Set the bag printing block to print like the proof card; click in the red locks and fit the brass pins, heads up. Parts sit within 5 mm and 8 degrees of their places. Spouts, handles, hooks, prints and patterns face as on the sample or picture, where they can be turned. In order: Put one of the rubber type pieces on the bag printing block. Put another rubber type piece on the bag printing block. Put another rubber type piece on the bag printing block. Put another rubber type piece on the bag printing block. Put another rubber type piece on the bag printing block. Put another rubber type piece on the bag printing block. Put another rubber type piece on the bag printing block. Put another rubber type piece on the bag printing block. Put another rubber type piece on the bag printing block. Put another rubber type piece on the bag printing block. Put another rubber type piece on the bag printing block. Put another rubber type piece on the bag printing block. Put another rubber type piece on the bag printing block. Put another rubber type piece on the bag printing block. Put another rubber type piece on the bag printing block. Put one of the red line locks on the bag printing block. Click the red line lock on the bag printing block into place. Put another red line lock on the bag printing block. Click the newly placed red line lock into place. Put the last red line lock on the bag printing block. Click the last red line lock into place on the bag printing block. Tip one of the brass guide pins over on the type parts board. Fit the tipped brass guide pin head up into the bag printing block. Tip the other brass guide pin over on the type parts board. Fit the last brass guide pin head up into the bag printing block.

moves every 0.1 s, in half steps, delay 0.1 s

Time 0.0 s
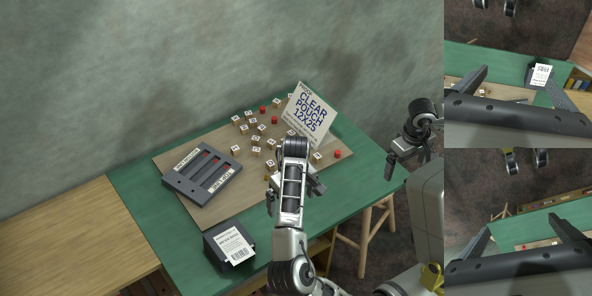C548 R616797496500600500413500451110e686761489 L535793465500600500413500452110e529766399

hold
R500496500 L500496500
R500486500e500486500 L500486500e500486500
R500474500e500472500 L500474500e500472500
R500462500e500462500 L500462500e500462500
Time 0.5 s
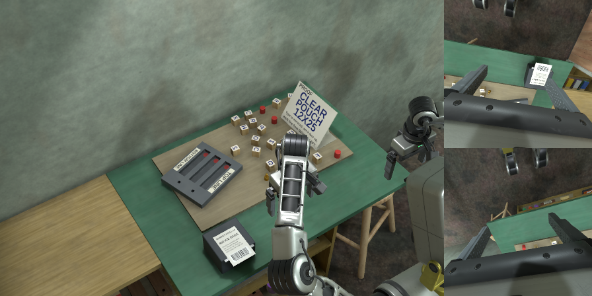C548 R616794496500600500413500451110e686758489 L535790465500600500413500452110e529763399

R500454500e498458499 L500452500e502458501
R500448500e498456499 L500448500e503454503
R500450500e498456499 L500452500e502456501
R500456500e500458500 L500456500e500458500
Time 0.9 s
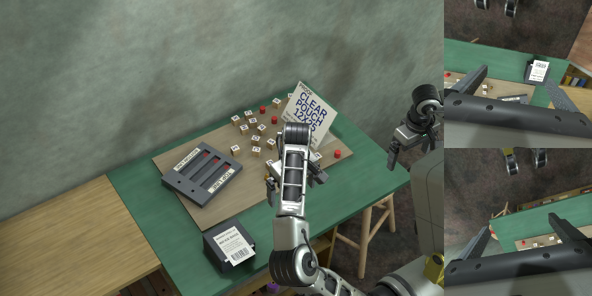C548 R616783496500600500413500451110e685749489 L535779465500600500413500451110e529754399

R500460500e500458500 L500458500e500458500
R500460500e500458500 L500460500e500458500
R500458500e500458500 L500460500e500458500
R500458500e500458500 L500458500e500458500
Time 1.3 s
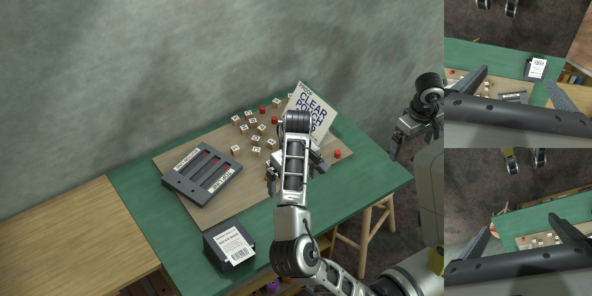C548 R616776496500600500413500451110e685742489 L535771465500600500413500451110e529747399

R500460500e500458500 L500460500e500458500
R500460500e500458500 L500460500e500458500
R500460500e500458500 L500460500e500458500
R500460500e500458500 L500460500e498458499
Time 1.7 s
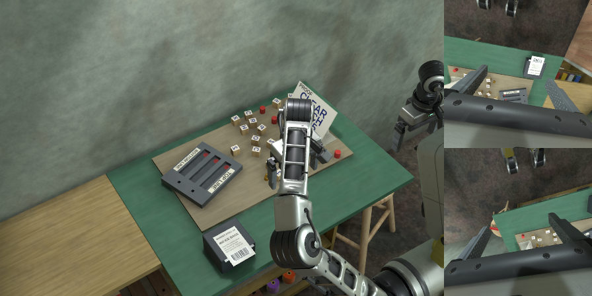C548 R616766496500600500413500451110e685731489 L535761465500600500413500452110e529736399

R500460500e502458501 L500460500e498458499
R500466500e501460503 L500466500e496460499
R500478500e503468503 L500478500e495470496
hold
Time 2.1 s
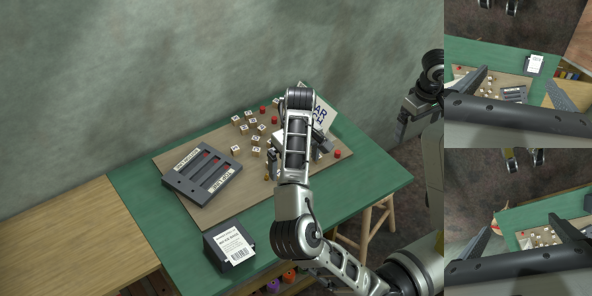C548 R616759496500600500413500451110e686723489 L535754465500600500413500452110e529728399

R500498500 L500498500
hold
hold
hold
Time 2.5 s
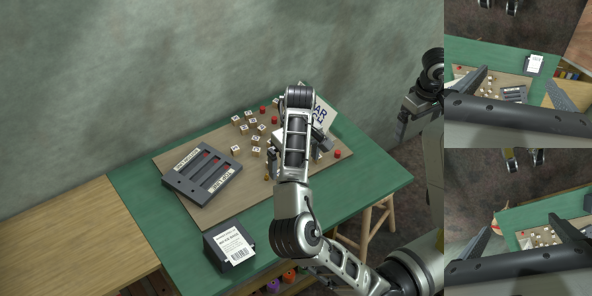C548 R616758496500600500413500451110e686723489 L535754465500600500413500452110e529727399

hold
B503500506
B507500515
B512500527
B517501537
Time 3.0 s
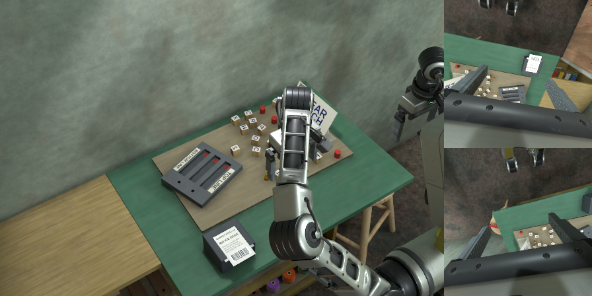C548 R613758497500600500414500449110e684723492 L533754464500600500414500449110e528727398

R497500501 L498500499 B522501547
B526501556
B530501564
R498500499 L498500499 B532502570
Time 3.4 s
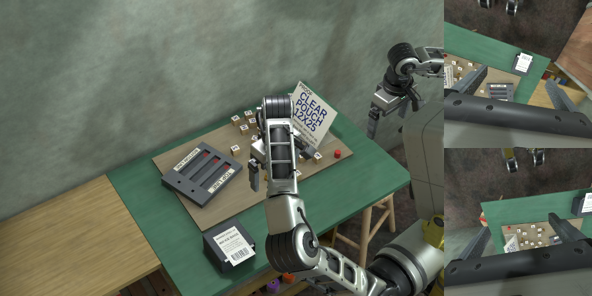C548 R595758502500600500422500437110e668723505 L521754457500600500422500437110e526727391

B534503575
B536503579
B537503580
L500500500 B537503580
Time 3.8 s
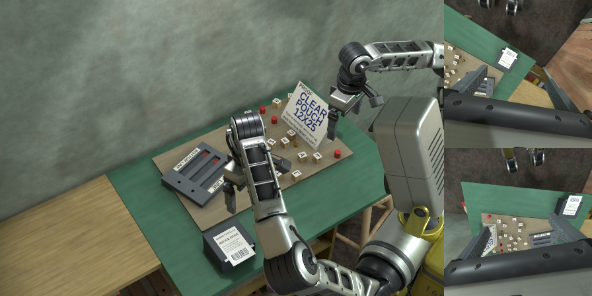C548 R563758503500600500441500419110e629723526 L503754440500600500441500419110e525727378

B536503578
B534502575
B532502571
B530502565
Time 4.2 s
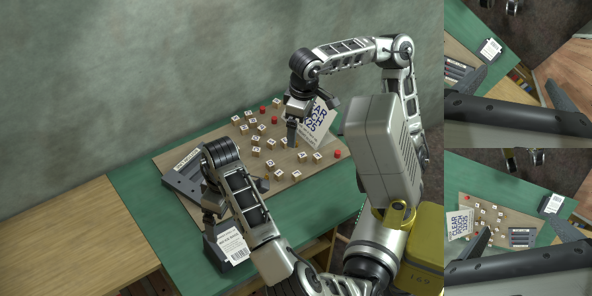C548 R536758498500600500461500408110e595723535 L491754423500600500461500408110e527727367

B526501557
L500500500 B522501548
B518501539
B513500528
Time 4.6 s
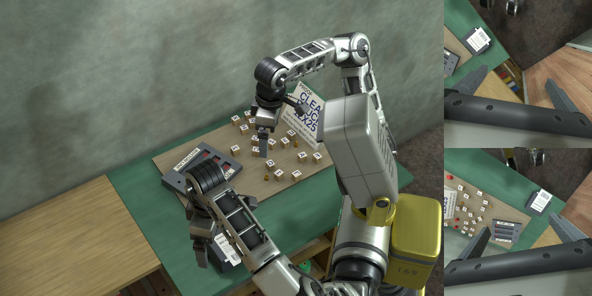C548 R520758491500600500474500404110e575723537 L486754411500600500474500404110e529727361

R502500501 L499500502 B508500517
hold
hold
hold
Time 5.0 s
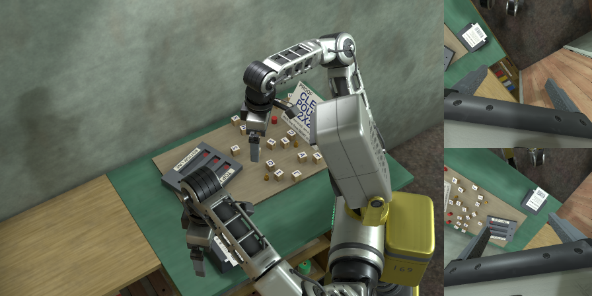C548 R515758489500600500478500402110e566723536 L484754408500600500478500402110e529727359

hold
R499500502
hold
hold
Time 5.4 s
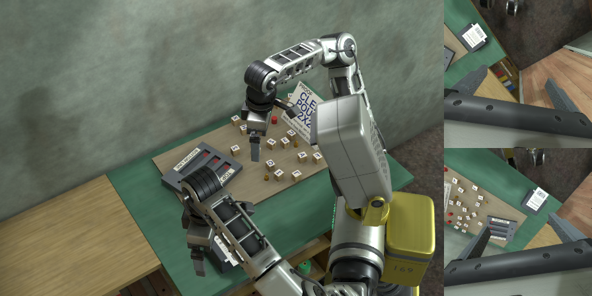C548 R516758489500600500478500403110e567723537 L484754408500600500478500403110e529727359

R499502502500500500460
R501508509500506500460
R501516520500514500460
R500532539500524500466
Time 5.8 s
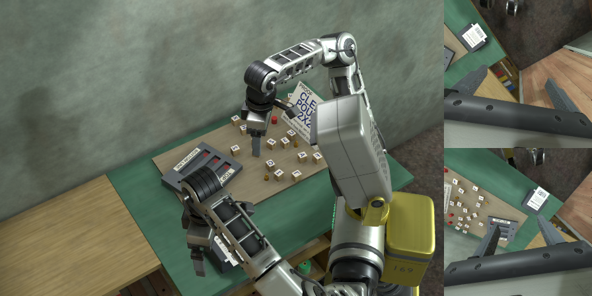C548 R516760491500600500475500403061e567723537 L484754408500600500478500403110e529727359

R499548556500534500500e510530551
R501566567500540500500e512542563
R502578572500540500500e511554569
R502584572500542500500
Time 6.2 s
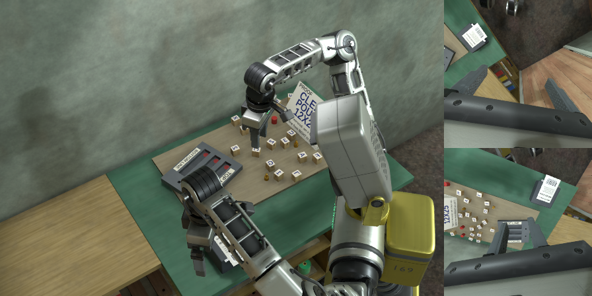C548 R516771503500600500451500413036e569729547 L484754408500600500478500403110e529727359

R501586574500542500500e517562560
R501588574500542500500e516566558
R501588574500542500500e518568552
R501586574500540500500e520570547
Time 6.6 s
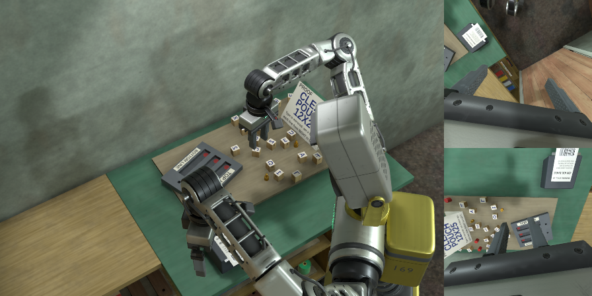C548 R516790518500600499427499432036e573742560 L484754408500600500478500403110e529727359

R502586572500540500500e522570541
R501586574502542501500
R501586574502542501500e527568530
R502586572500542500500e526574527
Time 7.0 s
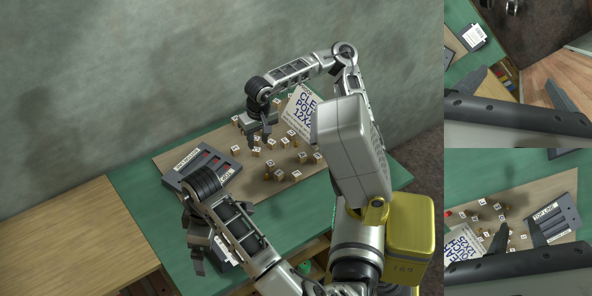C548 R516811536500600500408500461036e579760571 L484754408500600500478500403110e529727359

R501586574500540500500e526568521
R501586574500540500500e526558515
R501586574500542500500e522554511
R501584574502542501500
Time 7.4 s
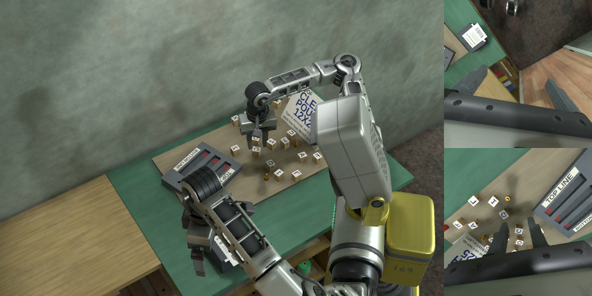C548 R517830552500600499400500491036e585774575 L484754408500600500478500403110e529727359

R499582573502542501500
R501572567502540501500
R502558561500536500500
R501538546500528500500
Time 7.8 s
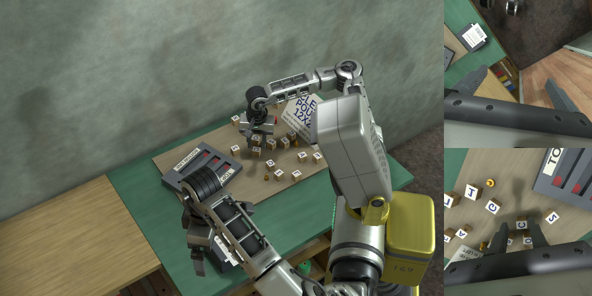C548 R517845566500600500402500520036e588779575 L484754408500600500478500403110e529727359

R499522530502518501500
R499510513502508501500
hold
hold
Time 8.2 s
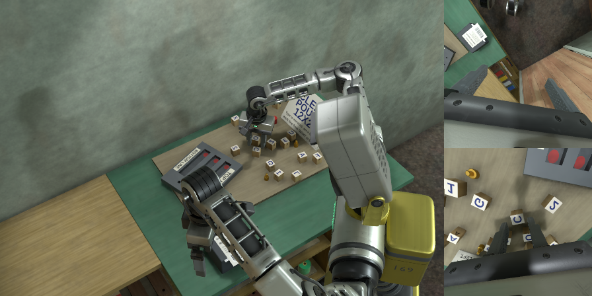C548 R517848570500600500404500528036e588779576 L484754408500600500478500403110e529727359

R500498500500500500500
R500500500
R499512497500502500500
R499524497
R499530497500502500500e493514502
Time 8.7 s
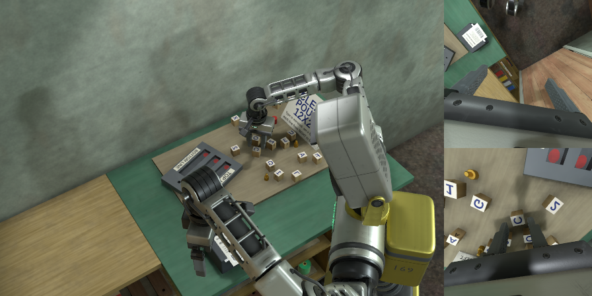C548 R517851570500600500404500529036e587780575 L484754408500600500478500403110e529727359

R500530500
R502524501
R500514500
R500508500
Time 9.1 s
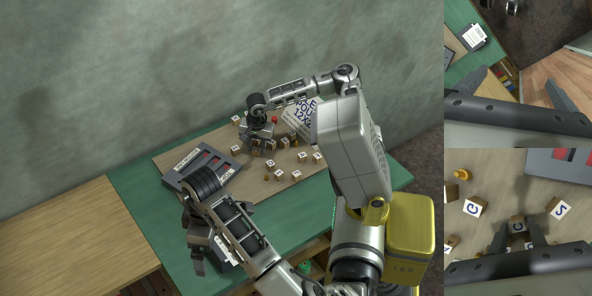C548 R517856570500600500405500530036e586782576 L484754408500600500478500403110e529727359

hold
hold
R498500499500500500464
hold
R500500500
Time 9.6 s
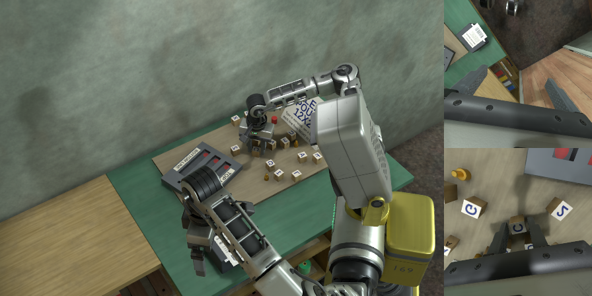C548 R517856570500600500405500530036e586782576 L484754408500600500478500403110e529727359

hold
hold
hold
R498486499500502500500
R497470497500506500500
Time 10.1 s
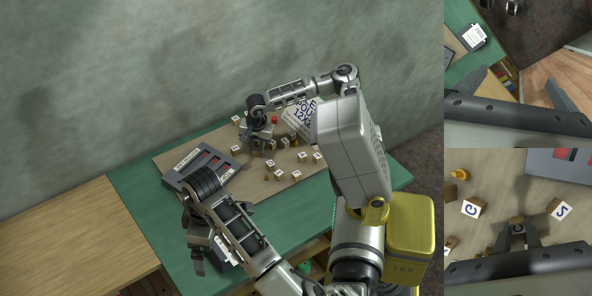C548 R517856570500600500405500530025e586782576 L484754408500600500478500403110e529727359

R490456492500524500500
R482454484500546500500
R473466476500566500500
R466484472500580500500
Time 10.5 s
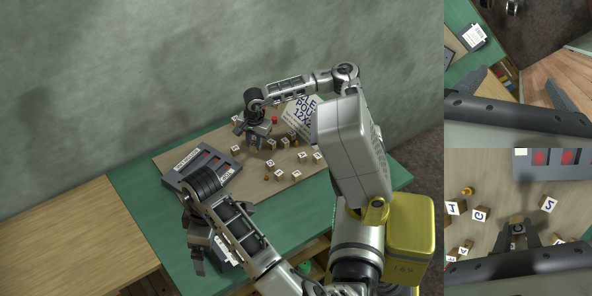C548 R513847567500600500418500558025e584780575 L484754408500600500478500403110e529727359

R463496468500586500500
R463500468500588500500e455484493
R463502468499588502500e456482491
R461500467499586502500
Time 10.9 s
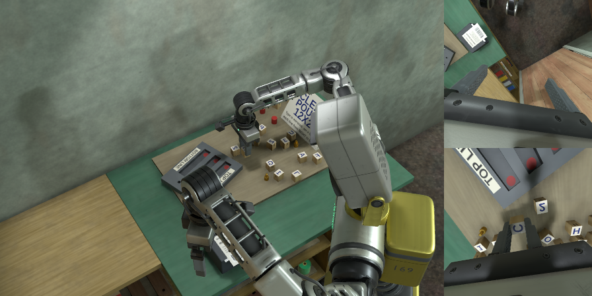C548 R506846561500600500461500592025e577778575 L484754408500600500478500403110e529727359

R461500467500586500500
R461500467500588500500
R463500468500588500500
R463500468500588500500
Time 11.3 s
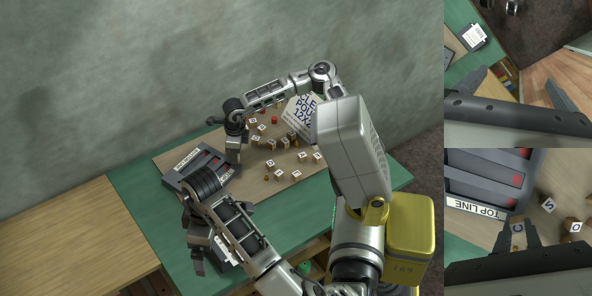C548 R497846553500600500532500595025e565775571 L484754408500600500478500403110e529727359

R461500467500588500500e453490482
R461500467500588500500e456488481
R463500468500586500500e457490479
R463500468500586500500e459492478
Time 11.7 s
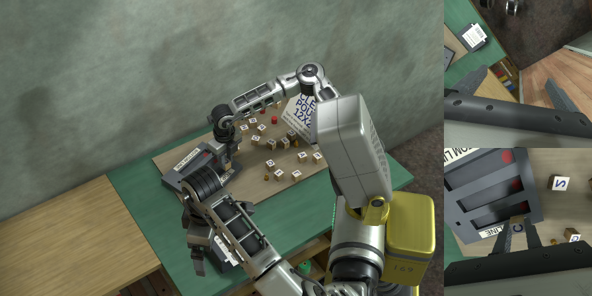C548 R489846546500600500582500557025e555773567 L484754408500600500478500403110e529727359

R463500468502588501500e460492476
R463500468502588501500e460496476
R461500467499588502500e459494473
R461500467499586502500
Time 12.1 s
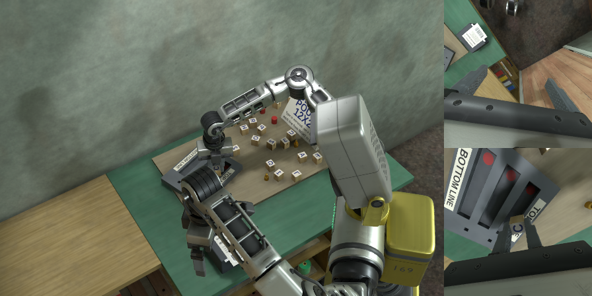C548 R481846539500600500600500496025e546772562 L484754408500600500478500403110e529727359

R465504469500584500500
R468508472500580500500
R476510480500562500500
R485512488500540500500
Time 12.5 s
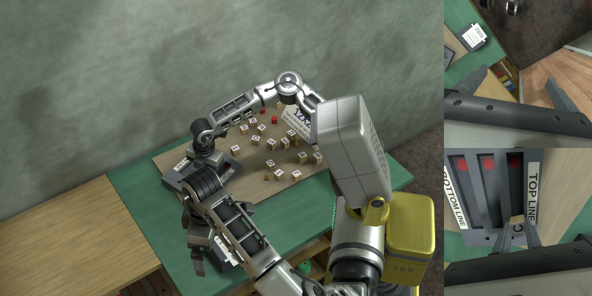C548 R474847534500600500585500447025e540772557 L484754408500600500478500403110e529727359

R493508495500520500500
hold
hold
hold
R500502500500502500500
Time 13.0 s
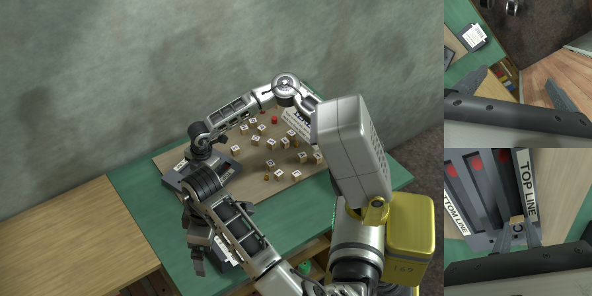C548 R473849533500600500578500437025e538772555 L484754408500600500478500403110e529727359

R501504498
R501506498
R501508498
R498512499
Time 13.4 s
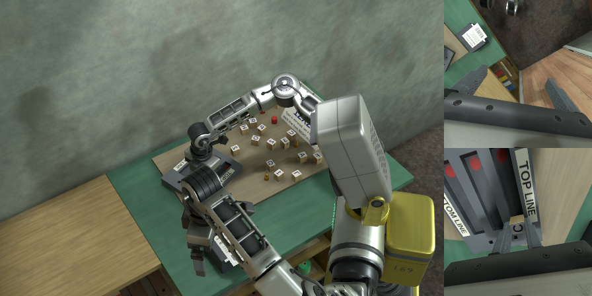C548 R473850532500600500577500436025e538773555 L484754408500600500478500403110e529727359

R498512499
R499512497
R499510497499500502500
R498510499
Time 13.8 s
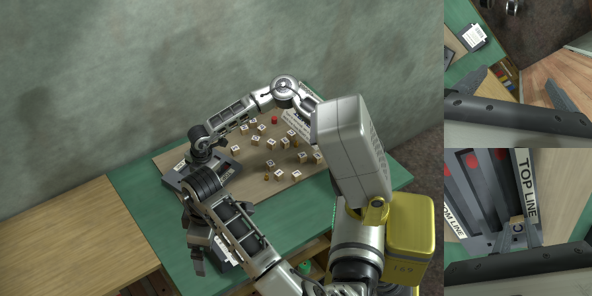C548 R473852532500600500577500436025e537774555 L484754408500600500478500403110e529727359

hold
hold
hold
R500498500500500500510
R500500500500500500506
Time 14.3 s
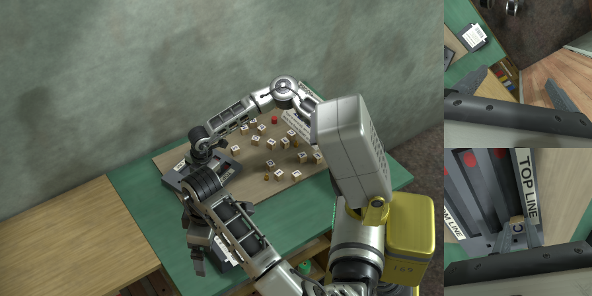C548 R473853532500600500577500436025e537775555 L484754408500600500478500403110e529727359

hold
hold
hold
hold
R500486500
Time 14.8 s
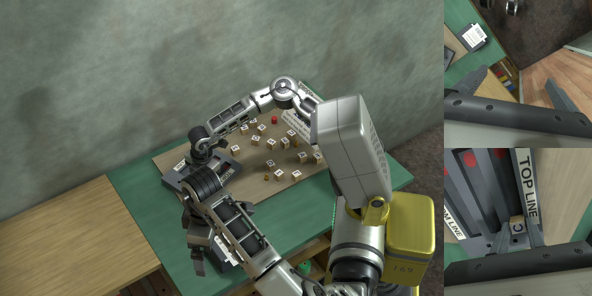C548 R473853532500600500577500436031e537775555 L484754408500600500478500403110e529727359

R500472500
R503466499
R508472501500498500505
R530482505499492497500
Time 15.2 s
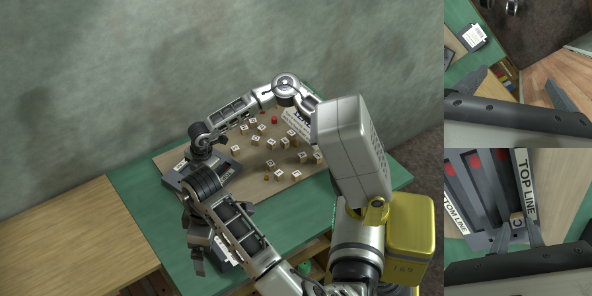C548 R474847532500600500577500436036e539772556 L484754408500600500478500403110e529727359

R558492510499482497500
R591500514496464499500
R613500514493450497500e593498558
R624500512491442496500e600502552
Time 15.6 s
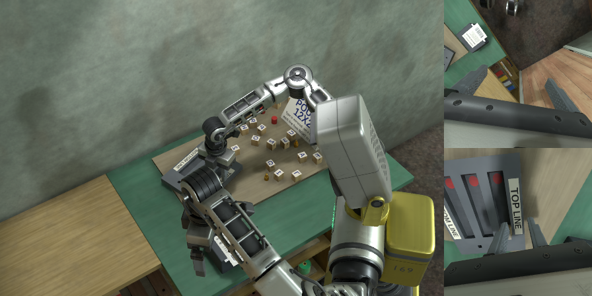C548 R488846534501600498588498452036e548771562 L484754408500600500478500403110e529727359

R627500511491440496500
R629502510490438498500
R629502510490438498500
R629502512489438500500
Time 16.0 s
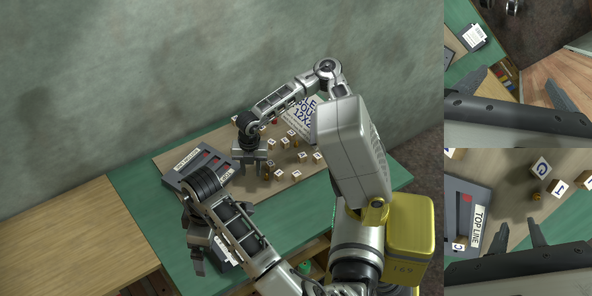C548 R515846537504600492600496495036e571774573 L484754408500600500478500403110e529728359

R626502513489440500500
R618508517489442500500
R605514518491444501500
R578518514493456502500
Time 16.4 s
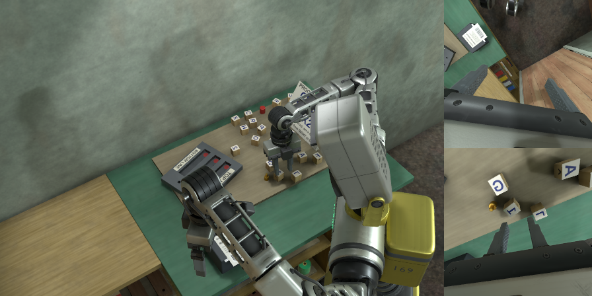C548 R543848540507599487591499542036e606789573 L484754408500600500478500403110e529728359

R548514510496472500500
R521508506496486499500
hold
hold
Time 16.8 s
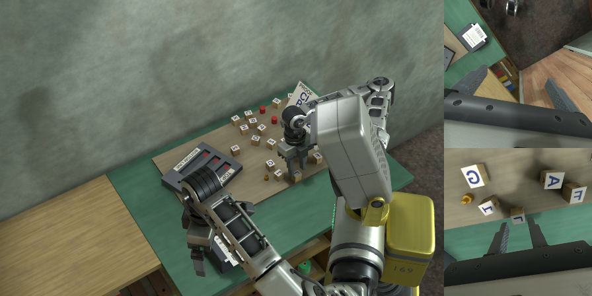C548 R549850541509598485584501554036e613792571 L484754408500600500478500403110e529728359

hold
R501516503
R501530503
R502530501
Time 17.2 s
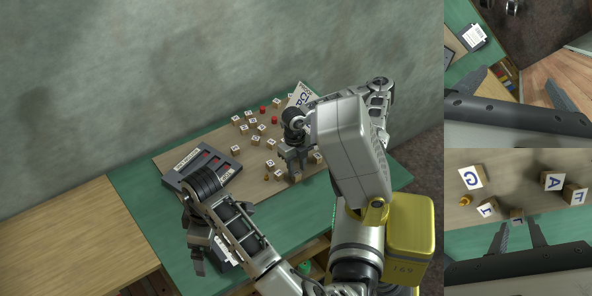C548 R550852541509598485584500554036e613792571 L484754408500600500478500403110e529728359

R500520500
R500510500
hold
hold
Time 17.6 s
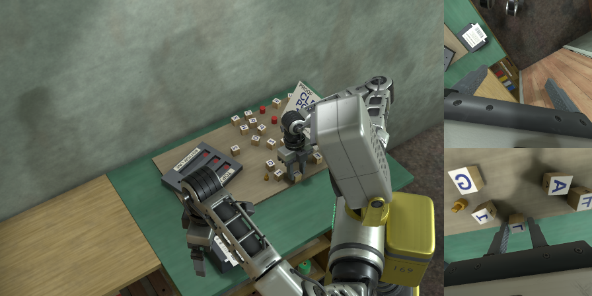C548 R550856541509598485584500554036e613791571 L484754408500600500478500403110e529728359

R500500500502500501464
hold
hold
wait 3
R500486500
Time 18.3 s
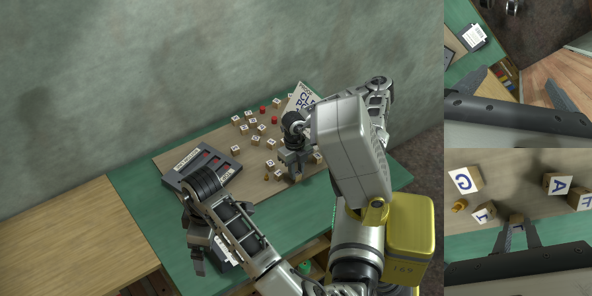C548 R550856541509599486584500554025e613791571 L484754408500600500478500403110e529728359

R500470500
R498454499500492500500
R496448500499480502500
R477462499502456505500
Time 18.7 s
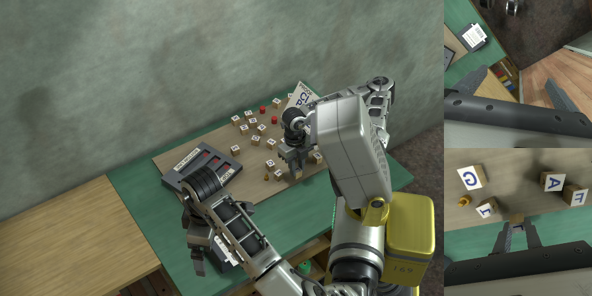C548 R549849541509599486582500557025e613791571 L484754408500600500478500403110e529728359

R451482498504436506500
R418496496504422506500
R390498495504418506500
R376500494503416503500
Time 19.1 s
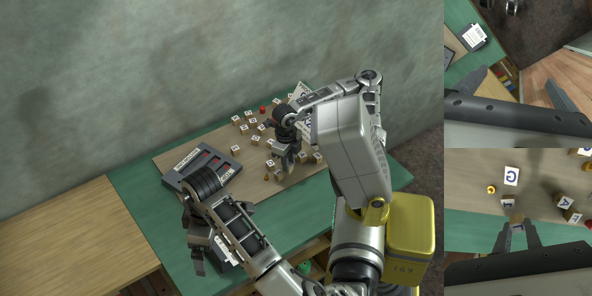C548 R537845541510599493546501589025e592782576 L484754408500600500478500403110e529728359

R369500494503416503500e353450485
R367500493504414501500
R367498495504414500500
R369502494503414497500
